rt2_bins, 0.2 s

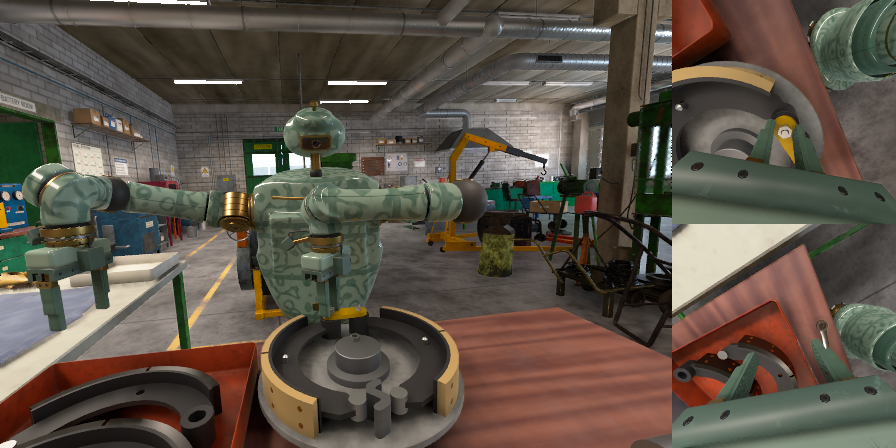R 510 -413 153, -1 -1 -100, -99 14 1, 74. L 438 18 104, 0 1 -100, -82 58 0, 26. Base. Camera 1040 13 358, -99 4 -14, 5 100 -4

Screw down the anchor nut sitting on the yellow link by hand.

0 128 128 128 128 128 128 83 128 128 128 128 128 211 196 128 128 128
